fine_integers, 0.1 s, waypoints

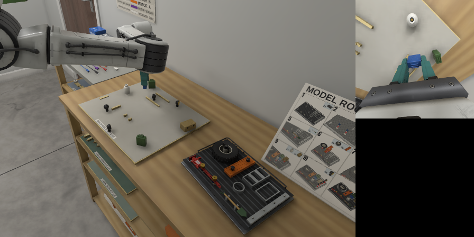R 855 190 91, 0 0 -100, 69 72 0, 34. Base. Camera 270 -661 649, 55 58 -60, 74 -67 3
85457,18962,9057,11747,29094,0,3414,0,0,0

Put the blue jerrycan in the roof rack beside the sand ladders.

84137,4021,12057,9786,30334,223,2831,-25,59,2
